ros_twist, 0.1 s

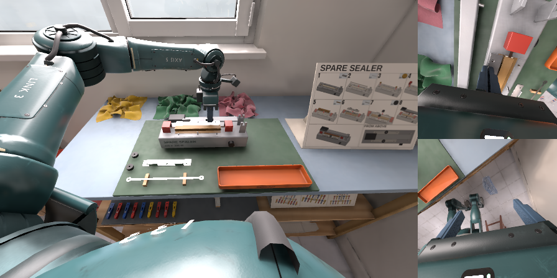R 337 -341 305, 0 1 -100, 0 -100 -1, 110. L 542 162 93, 1 1 -100, -94 -34 -1, 2. Base. Head 18 45. Camera 107 25 436, 67 22 -71, 31 -95 0

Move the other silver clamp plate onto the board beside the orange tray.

right_twist: {linear: {x: 0.000, y: 0.000, z: 0.000}, angular: {x: 0.00, y: 0.00, z: 0.00}}
right_gripper: {position: 0.110}
left_twist: {linear: {x: -0.023, y: -0.024, z: 0.073}, angular: {x: 0.00, y: 0.00, z: 0.00}}
left_gripper: {position: 0.000}
cmd_vel: {linear: {x: 0.000, y: 0.000}, angular: {z: 0.00}}
head: {pan: 0.00, tilt: 0.00}
